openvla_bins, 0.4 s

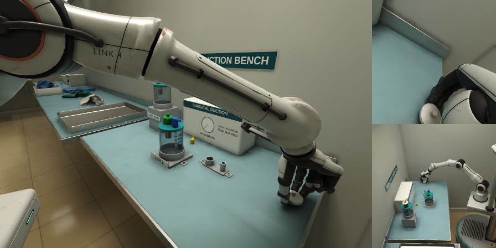R 311 203 494, 2 93 36, 88 -19 44, 45, tips 22 33 176, 33 99 178, 9 100 178, -14 57 91, -30 56 82. Base. Camera 393, 1 -94 -35

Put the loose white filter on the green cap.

99 86 134 129 123 126 57 128 129 128 128 127 128 127 127 128 128 128 124 128 129 125 128 128 128
